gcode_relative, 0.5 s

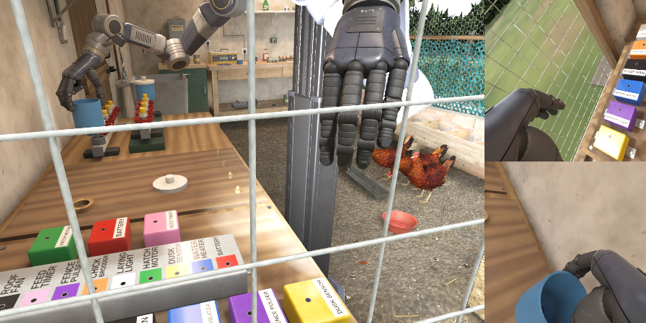R 554 -211 1045, 1 0 -100, 93 37 1, 73, tips 15 3 125, 24 91 126, 6 91 125, -10 43 56, -22 41 51. L 322 551 1110, 0 0 -100, -77 -64 0, 96, tips 15 12 123, 21 -106 124, 4 -106 125, -13 -107 122, -28 -104 102. Base. Camera 578 801 1221, -43 -82 -38, -88 47 -2

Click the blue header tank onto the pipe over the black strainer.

T1 G91 G1 X-14.8 Y-69.7 Z-6.8 A0.1 B0.1 C-1.6 S58.6
T2 G91 G1 X0.0 Y-0.3 Z0.2
